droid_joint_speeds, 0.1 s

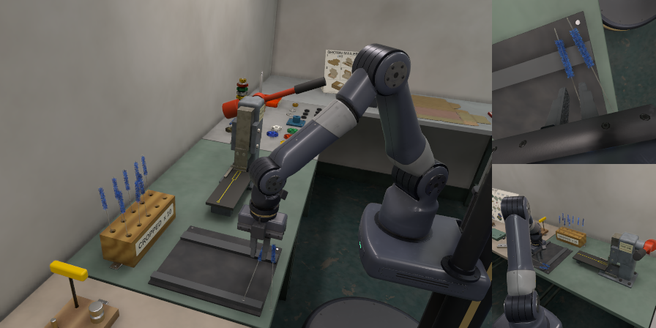R joints -36 41 86 0 52 128, 439 273 51, 0 0 -100, -100 5 0, 18. Torso joints 462. Base. Camera 330 963 660, 20 -87 -46, -96 -26 6

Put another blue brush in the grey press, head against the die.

[-0.01, 0.18, -0.01, 0.00, -0.16, -0.07, 0.84, -0.001, 0.000, 0.000, 0.00]
